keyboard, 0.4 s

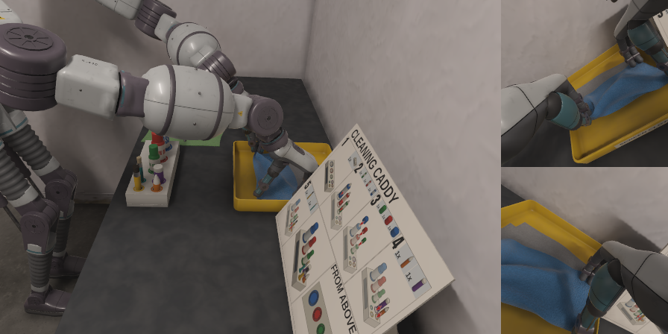R 137 583 792, -7 100 1, 100 7 2, 81, tips 11 -27 145, 30 74 154, 6 75 155. L 53 558 992, 5 100 0, -100 5 -3, 0, tips 23 -49 154, 31 -66 156, 6 -57 153. Base. Camera 611, 3 54 84, 100 -6 0

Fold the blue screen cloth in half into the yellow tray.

L> d3 r16 w4 l1
